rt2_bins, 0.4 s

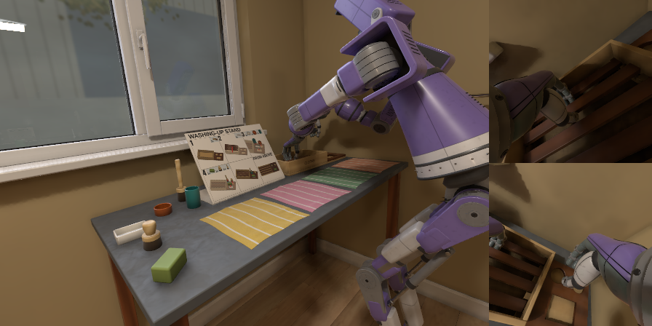R 579 -313 162, -1 0 -100, 98 -18 -1, 28, tips 14 26 125, 21 68 125, 4 68 125, -13 69 122. L 608 -128 46, 3 0 -100, -99 11 -3, 19, tips 15 -29 124, 21 -63 125, 4 -63 125, -12 -62 122. Base. Camera -208 930 329, 74 -64 -21, -66 -74 -8

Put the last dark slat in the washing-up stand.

0 128 128 128 128 128 128 181 128 128 128 128 128 128 128 128 128 128 128 128 128 129 125 128 128 128 244 128 128 128 128 128 128 128 128 128 128 128 128 128 128 128
